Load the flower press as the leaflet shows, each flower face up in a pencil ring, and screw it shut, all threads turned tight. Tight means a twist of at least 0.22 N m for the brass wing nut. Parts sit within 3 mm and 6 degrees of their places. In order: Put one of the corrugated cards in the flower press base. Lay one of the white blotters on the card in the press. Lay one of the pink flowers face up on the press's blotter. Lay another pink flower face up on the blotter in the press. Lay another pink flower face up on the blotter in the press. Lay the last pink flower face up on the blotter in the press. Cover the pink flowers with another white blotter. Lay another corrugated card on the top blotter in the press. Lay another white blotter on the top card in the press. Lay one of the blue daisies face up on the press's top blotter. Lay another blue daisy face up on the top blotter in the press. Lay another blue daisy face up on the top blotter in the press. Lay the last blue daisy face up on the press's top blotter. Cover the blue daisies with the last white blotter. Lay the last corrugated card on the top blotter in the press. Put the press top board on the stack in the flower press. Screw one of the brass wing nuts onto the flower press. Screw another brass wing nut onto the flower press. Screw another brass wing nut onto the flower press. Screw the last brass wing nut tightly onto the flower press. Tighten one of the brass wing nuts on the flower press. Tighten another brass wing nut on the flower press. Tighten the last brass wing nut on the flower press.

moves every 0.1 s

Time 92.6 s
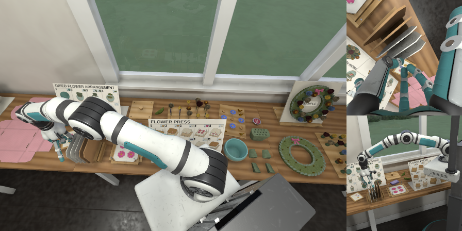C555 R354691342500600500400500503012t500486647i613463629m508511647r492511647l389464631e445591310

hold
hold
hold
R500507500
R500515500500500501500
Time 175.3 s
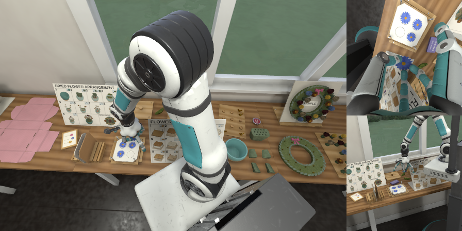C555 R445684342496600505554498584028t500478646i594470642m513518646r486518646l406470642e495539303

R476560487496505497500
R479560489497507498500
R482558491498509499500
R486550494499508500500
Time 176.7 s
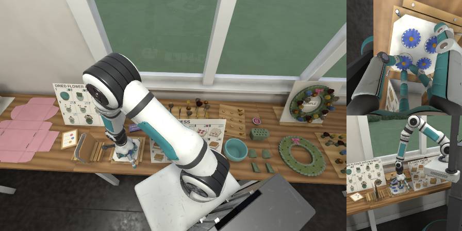C555 R432721336500600500567500574028t500478646i594470642m513518646r486518646l406470642e465563317

R503499501
hold
hold
hold
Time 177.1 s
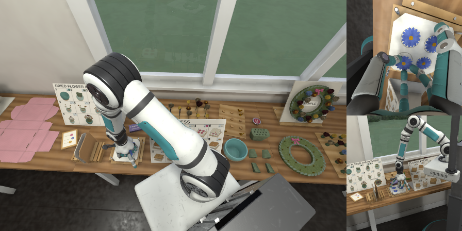C555 R433721336500600500567500574028t500478646i594470642m513518646r486518646l406470642e465563317

R502504501
R503509502
R502511502
R501509501
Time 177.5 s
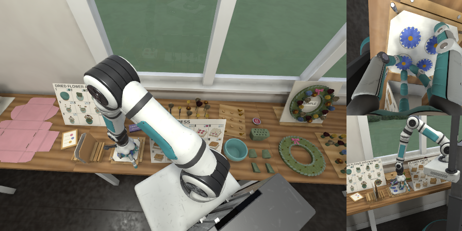C555 R433724337500600500567500574028t500478646i594470642m513518646r486518646l406470642e464566318

R502505500
hold
hold
hold
R500500499l501500501
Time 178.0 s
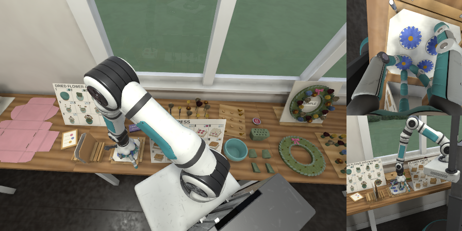C555 R433725337500600500567500574028t500478646i594470642m513518646r486518646l406470642e463567319

Rt500503499i504498498m499498499r502498499l496498498
R500500499t500498500i513496492m502502500r499501500l487496492
Rt500494500i514495491m503505500r497504500l485495490
Ri512496491m504505500r497505500l486496489
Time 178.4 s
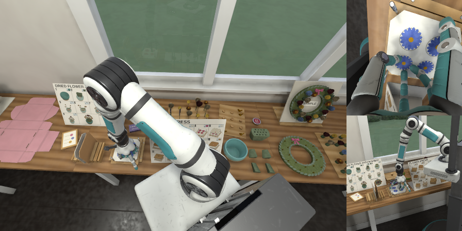C555 R433726337500600500567500574032t500476646i604466636m514519646r486519646l395466636e463567319

R501497500t500502500i508497493m499499500r501499500l492497493
R497488501500501502500t500508500m496494500r505494500
R490478503500503504500t500512500i503499497m493491500r507491500
R474476508500508509500t500502500m499499500r501499500
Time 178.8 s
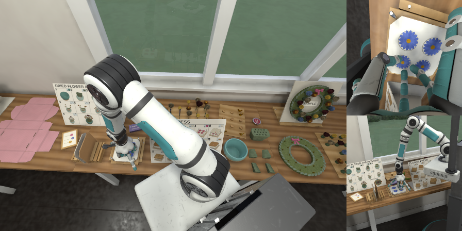C555 R431723337498600500568501573028t500479647i612464630m513518647r487518647l388463630e465564318

R458477512500513514500t500505498i498501502m497496498r503496498l503501502
R452475514501513517500t500502500i501500500m499498500r501498500l499500500
R453470512503512517500t500504500m498497500r502496500
R459467510505510516500t500502501m498498501r502497501
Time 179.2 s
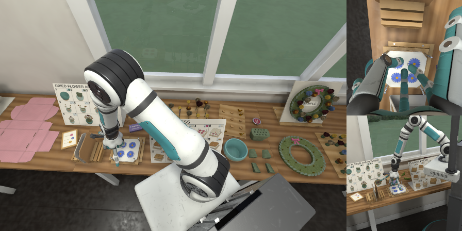C555 R410710343476597504579517559017t500485646i613463629m510514646r490514646l388464630e468560315

R464466509507509515500t500502499m499499499r501499499
R471470508507508512500t500500501m500500501r501500500
R480476505506507508500t500501500m500499500r501499500
R486482504504505505500t500503499i500500499m498497499r502497499l502501502
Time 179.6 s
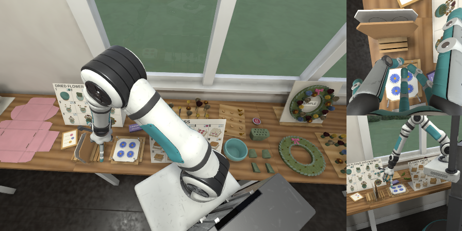C555 R398699347462591516582525552014t500486647i611464631m509513647r491512646l387463629e470555310

R491488502503503503500t500500499i501499498m499499500r500499500l499500500
R496493501t500499500i503499497
Ri502499498
R501499500500501500500
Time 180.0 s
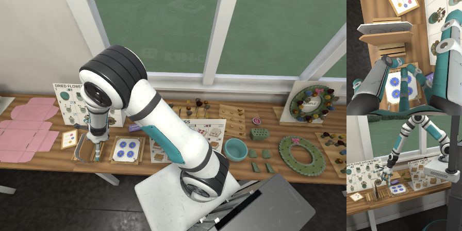C555 R394695348459589521582527550012t500486646i610464632m508512647r492511646l388464630e471554309

R501499500i504499496
R501499500500500500500i504499496
hold
hold
